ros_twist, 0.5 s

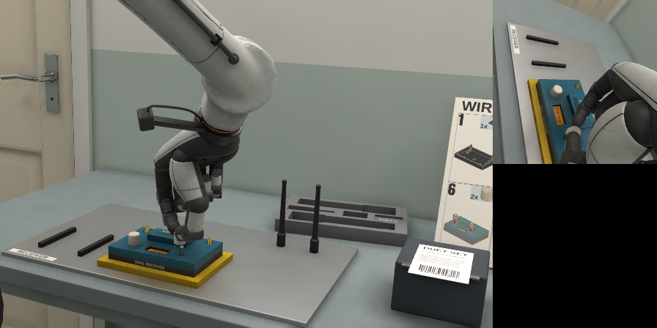R 514 -59 67, -1 0 -100, 75 67 -1, 2, tips 24 50 155, 25 83 157, 9 64 89, -14 61 80, -31 60 72. Base. Camera -298 -369 396, 94 25 -24, 26 -96 4

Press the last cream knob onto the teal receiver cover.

twist: {linear: {x: -0.001, y: 0.001, z: -0.002}, angular: {x: 0.00, y: 0.00, z: 0.00}}
gripper: {position: 0.000}
thumb: {thumb_x: -0.002, thumb_y: -0.008, thumb_z: 0.004}
index: {index_x: 0.000, index_y: 0.008, index_z: 0.004}
middle: {middle_x: 0.000, middle_y: 0.000, middle_z: 0.002}
ring: {ring_x: 0.000, ring_y: -0.001, ring_z: 0.001}
little: {little_x: 0.001, little_y: -0.002, little_z: 0.002}
cmd_vel: {linear: {x: 0.000, y: 0.000}, angular: {z: 0.000}}
